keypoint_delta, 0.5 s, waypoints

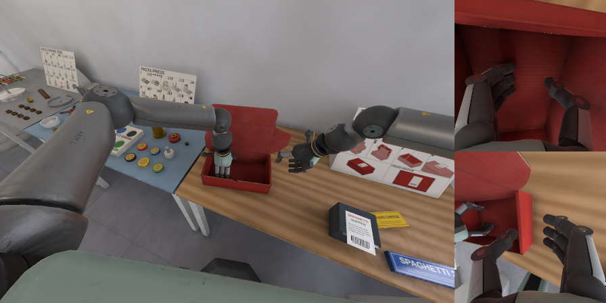R 236 493 380, -32 89 32, 92 37 -12, 44, tips 0 -32 145, 23 30 147, 0 30 147, -23 30 146. L -14 601 434, 3 99 16, 15 -16 98, 50, tips 0 34 145, 23 -33 147, 0 -33 147, -23 -33 147. Base. Camera 627, 0 74 67, 100 0 0

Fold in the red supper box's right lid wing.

R596517549435444476418487474t500500500i500500500m500500500r500500500 L497516497499496509497500499t500500500i500491502m500496502r500495502 B500500500
